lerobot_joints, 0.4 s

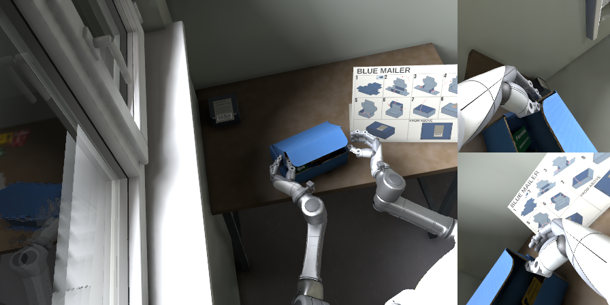R joints 8 13 -25 98 -56 -48 160, 680 -212 933, 93 35 -11, 35 -94 -6, 32, tips 15 27 134, 25 75 135, 6 75 136, -11 72 131. L joints 28 13 -42 78 -53 -43 172, 764 26 931, 77 -63 -10, -62 -78 6, 4, tips 17 -40 135, 26 -59 137, 7 -60 136, -12 -60 131. Torso joints 743. Base. Camera -17 508 2373, 53 -19 -82, -54 -83 -15
{"right_j1.pos": 7.7, "right_j2.pos": 13.0, "right_j3.pos": -24.6, "right_j4.pos": 98.4, "right_j5.pos": -56.3, "right_j6.pos": -47.5, "right_j7.pos": 159.9, "right_grip.pos": 31, "right_thumb_x.pos": 14.7, "right_thumb_y.pos": 26.9, "right_thumb_z.pos": 134.2, "right_index_x.pos": 24.9, "right_index_y.pos": 74.9, "right_index_z.pos": 135.1, "right_middle_x.pos": 6.0, "right_middle_y.pos": 75.2, "right_middle_z.pos": 135.6, "right_ring_x.pos": -11.3, "right_ring_y.pos": 72.1, "right_ring_z.pos": 131.3, "left_j1.pos": 28.3, "left_j2.pos": 12.5, "left_j3.pos": -42.3, "left_j4.pos": 77.7, "left_j5.pos": -52.5, "left_j6.pos": -43.1, "left_j7.pos": 172.5, "left_grip.pos": 3, "left_thumb_x.pos": 16.7, "left_thumb_y.pos": -40.0, "left_thumb_z.pos": 134.8, "left_index_x.pos": 26.1, "left_index_y.pos": -59.1, "left_index_z.pos": 136.7, "left_middle_x.pos": 7.0, "left_middle_y.pos": -60.4, "left_middle_z.pos": 135.6, "left_ring_x.pos": -11.7, "left_ring_y.pos": -59.7, "left_ring_z.pos": 131.0, "t1.pos": 742.9, "forward.pos": 0.0, "left.pos": 0.0, "turn_left.pos": 0.0}

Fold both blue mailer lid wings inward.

{"right_j1.pos": 4.2, "right_j2.pos": 20.0, "right_j3.pos": -22.0, "right_j4.pos": 107.0, "right_j5.pos": -42.9, "right_j6.pos": -47.9, "right_j7.pos": 145.6, "right_grip.pos": 60, "right_thumb_x.pos": 11.6, "right_thumb_y.pos": 9.4, "right_thumb_z.pos": 134.2, "right_index_x.pos": 25.0, "right_index_y.pos": 90.5, "right_index_z.pos": 135.4, "right_middle_x.pos": 6.2, "right_middle_y.pos": 90.3, "right_middle_z.pos": 135.5, "right_ring_x.pos": -11.3, "right_ring_y.pos": 91.1, "right_ring_z.pos": 131.4, "left_j1.pos": 28.4, "left_j2.pos": 12.7, "left_j3.pos": -42.5, "left_j4.pos": 77.5, "left_j5.pos": -52.2, "left_j6.pos": -42.5, "left_j7.pos": 172.4, "left_grip.pos": 0, "left_thumb_x.pos": 19.7, "left_thumb_y.pos": -48.3, "left_thumb_z.pos": 132.5, "left_index_x.pos": 23.7, "left_index_y.pos": -49.7, "left_index_z.pos": 133.4, "left_middle_x.pos": 6.4, "left_middle_y.pos": -56.4, "left_middle_z.pos": 134.1, "left_ring_x.pos": -11.7, "left_ring_y.pos": -59.8, "left_ring_z.pos": 131.0, "t1.pos": 743.0, "forward.pos": -0.1, "left.pos": 0.0, "turn_left.pos": 0.0}
